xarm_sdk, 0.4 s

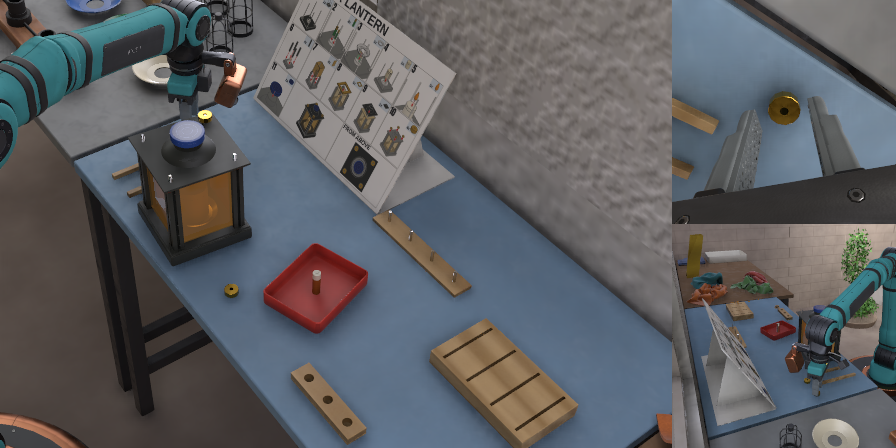R 801 36 853, 0 0 -100, 93 37 0, 36. Base. Camera -427 -956 2105, 63 33 -70, 50 -86 4
arm.set_servo_cartesian([801.1, 36.3, 852.6, 180.0, -0.2, 111.6])
arm.set_gripper_position(279)
base.move(0.0, 0.0, 0.0)

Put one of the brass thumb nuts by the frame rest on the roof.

arm.set_servo_cartesian([801.2, 37.1, 833.4, 180.0, -0.2, 111.5])
base.move(0.0, -0.1, 0.0)
